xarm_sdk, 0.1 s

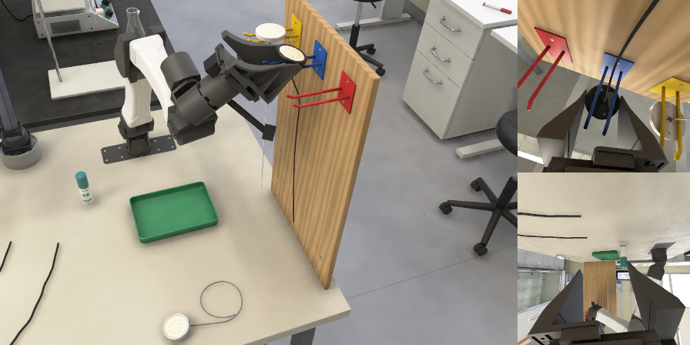R 237 -48 118, 23 75 -62, -97 17 -16, 75. L 481 535 486, 14 76 64, -99 17 1, 54. Camera 1142 212 932, -66 28 -69, 35 94 4
right.set_servo_cartesian([236.7, -48.4, 117.9, -165.4, 50.3, -88.3])
right.set_gripper_position(850)
left.set_servo_cartesian([480.6, 534.7, 486.3, 0.8, 50.2, 80.7])
left.set_gripper_position(617)

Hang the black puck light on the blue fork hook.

right.set_servo_cartesian([236.5, -48.3, 117.8, -165.4, 50.3, -88.3])
left.set_servo_cartesian([480.6, 539.8, 479.0, 0.5, 49.9, 80.5])
left.set_gripper_position(606)
